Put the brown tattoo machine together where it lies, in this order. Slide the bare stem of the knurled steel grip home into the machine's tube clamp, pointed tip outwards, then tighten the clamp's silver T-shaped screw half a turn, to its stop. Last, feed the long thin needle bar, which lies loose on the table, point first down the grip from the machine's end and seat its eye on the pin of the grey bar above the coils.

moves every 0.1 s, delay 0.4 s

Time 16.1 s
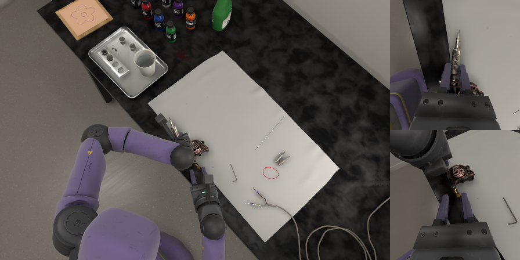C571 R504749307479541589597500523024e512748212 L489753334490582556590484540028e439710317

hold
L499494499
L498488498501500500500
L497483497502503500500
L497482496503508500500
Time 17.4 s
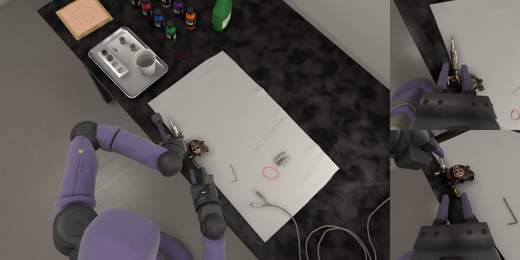C571 R504749307479541589597500523024e512748212 L487744331508574567598481509024e431707318

L499499494507517501500
L499499494507517500500
L498500493506517500500
L498499493506517501500
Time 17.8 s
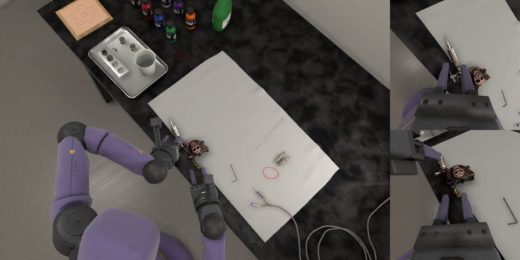C571 R504749307479541589597500523024e512748212 L487744330524568570597482484024e423705317

L498499493507517501500
L498500493507517500500
L498500493506517500500
L498499492506516501500
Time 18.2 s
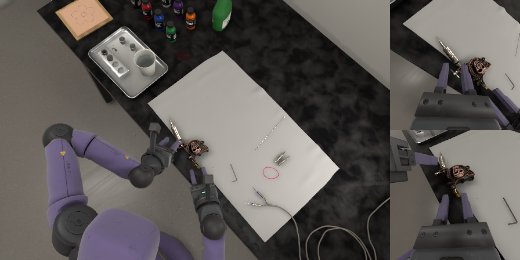C571 R504749307479541589597500523024e512748212 L486744327544560567588487454024e414703314

L498499492506515501500
L498499494506514500500
L499500495504511500500
L499500495503508500500
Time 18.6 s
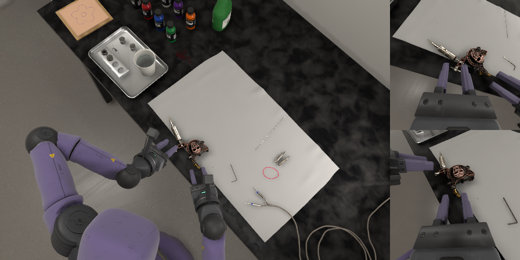C571 R504749307479541589597500523024e512748212 L485744325558555560575492435024e406700311

L499499497502506500500
L499499498502504500500
hold
hold
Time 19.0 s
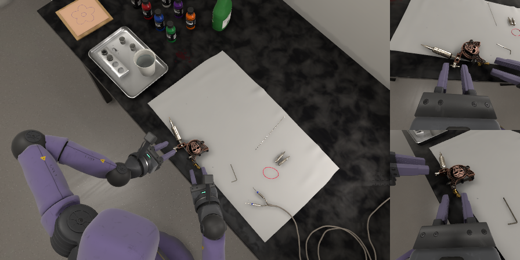C571 R504749307479541589597500523024e512748212 L485745322569551551560499420024e402697308

hold
L503502502500501500500
L506505506
L507508508500502500500
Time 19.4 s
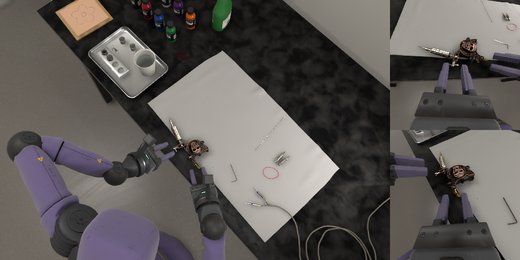C571 R504749307479541589597500523024e512748212 L484745322571550550557500418024e401697307

L506509507500502500500
L503509503
L500508499
L500507498
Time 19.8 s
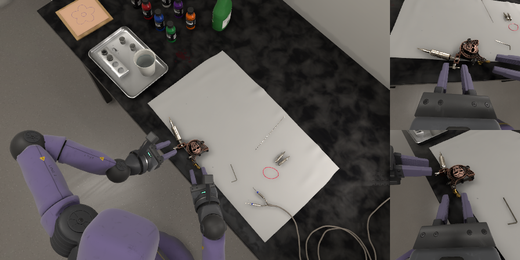C571 R504749307479541589597500523024e512748212 L487748325572550548555500417024e403698309

L500506499
L499506499
L499506498
L500503499498501500500
